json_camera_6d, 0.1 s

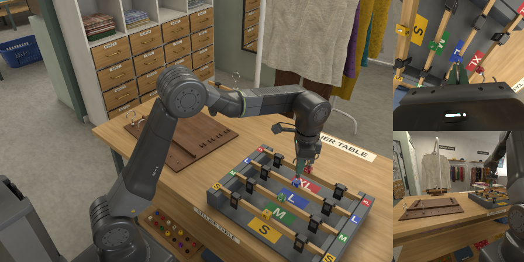R 324 119 960, 4 80 60, 17 -59 79, 3. Base. Camera 834, -5 -80 -59
{"arm": {"position": [0.324, 0.119, 0.960], "rotation": [-0.984, -0.069, 0.166, 0.174, -0.594, 0.785], "gripper": 0.003}, "base": [0.000, 0.000, 0.000]}

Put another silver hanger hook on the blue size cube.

{"arm": {"position": [0.325, 0.122, 0.963], "rotation": [-0.984, -0.069, 0.166, 0.174, -0.594, 0.785], "gripper": 0.000}, "base": [0.000, 0.000, 0.000]}
